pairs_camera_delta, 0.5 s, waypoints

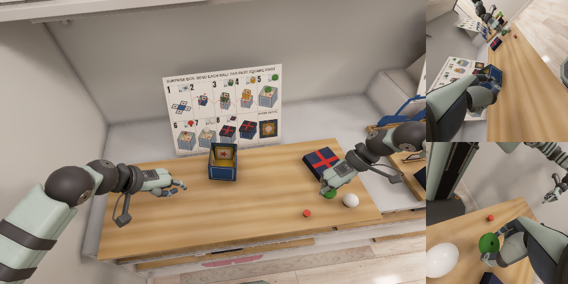R 355 148 670, 5 60 80, -93 32 -18, 26, tips 13 11 104, 12 63 105, 5 37 53, -9 35 48. L -129 143 595, 5 61 79, -85 44 -29, 0, tips 28 -66 79, 24 -92 102, 4 -33 53, -8 -32 49. Base. Camera 715, -5 -61 -79

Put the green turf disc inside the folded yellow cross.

R: position x=-28 y=-41 z=-37 rotation rx=+0.5 ry=+6.3 rz=+8.9 grip=-15 thumb thumb_x=+1 thumb_y=+10 thumb_z=-1 index index_x=+2 index_y=-8 index_z=-1 middle middle_x=+0 middle_y=+0 middle_z=+1 ring ring_x=+0 ring_y=+1 ring_z=-1 | L: position x=+0 y=+0 z=+0 thumb thumb_x=+1 thumb_y=-1 thumb_z=+0 middle middle_x=+0 middle_y=+0 middle_z=+0 ring ring_x=+0 ring_y=+0 ring_z=+1
